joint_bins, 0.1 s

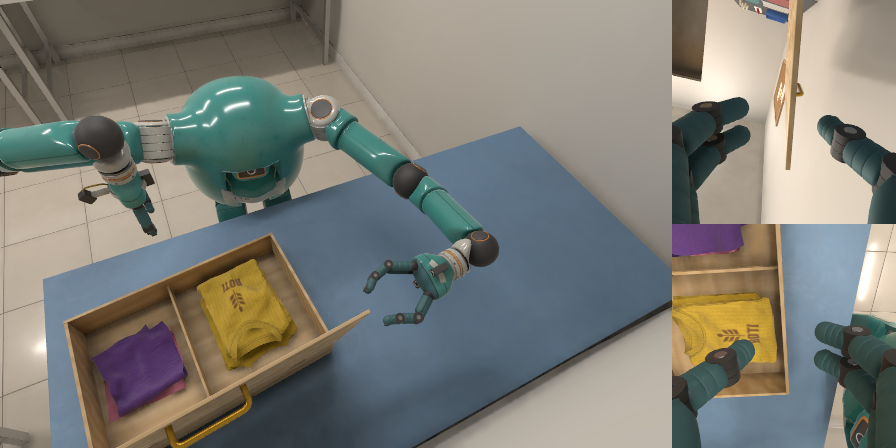R joints 153 89 -83 113 -50 109 51, 365 -247 333, -1 0 -100, -98 -21 1, 43, tips 0 -30 145, 12 30 146, -12 30 146. L joints 101 53 -28 44 137 -77 -143, 700 157 370, 19 -98 -6, 96 20 -21, 50, tips 0 34 146, 12 -33 147, -12 -33 147. Torso joints 385. Base. Camera 938 -46 1030, -53 22 -82, 31 95 5

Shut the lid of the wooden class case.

129 129 129 129 129 129 129 90 128 128 128 128 128 128 128 128 128 129 126 130 122 129 127 125 96 128 129 128 128 128 128 128 128 128 128 128 128 128
